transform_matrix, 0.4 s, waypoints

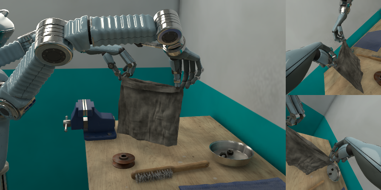R 377 -626 275, 0 0 -100, 100 10 0, 0, tips 16 81 126, 24 92 127, 6 92 127, -11 90 123, -28 93 106. L 365 -414 274, 13 -22 -97, -48 84 -25, 0, tips 15 -80 126, 25 -93 127, 6 -94 127, -11 -90 122, -28 -93 106. Camera -475 -1027 500, 81 51 -27, 54 -84 3
right matrix: -0.098 0.995 -0.003 0.377 0.995 0.098 0.002 -0.626 0.002 -0.002 -1.000 0.275; gripper: 0.000; thumb: 0.016 0.081 0.126; index: 0.024 0.092 0.127; middle: 0.006 0.092 0.127; ring: -0.011 0.090 0.123; little: -0.028 0.093 0.106
left matrix: -0.868 -0.480 0.126 0.365 -0.496 0.841 -0.216 -0.414 -0.002 -0.250 -0.968 0.274; gripper: 0.000; thumb: 0.015 -0.080 0.126; index: 0.025 -0.093 0.127; middle: 0.006 -0.094 0.127; ring: -0.011 -0.090 0.122; little: -0.028 -0.093 0.106

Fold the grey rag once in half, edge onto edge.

right matrix: -0.098 0.995 0.001 0.376 0.995 0.098 -0.001 -0.627 -0.001 0.001 -1.000 0.244; thumb: 0.017 0.097 0.119; index: 0.022 0.083 0.124; middle: 0.006 0.085 0.125; ring: -0.011 0.091 0.123
left matrix: -0.868 -0.482 0.119 0.365 -0.497 0.843 -0.205 -0.414 -0.002 -0.237 -0.972 0.243; thumb: 0.018 -0.095 0.120; index: 0.023 -0.084 0.124; middle: 0.006 -0.087 0.125; ring: -0.011 -0.090 0.123
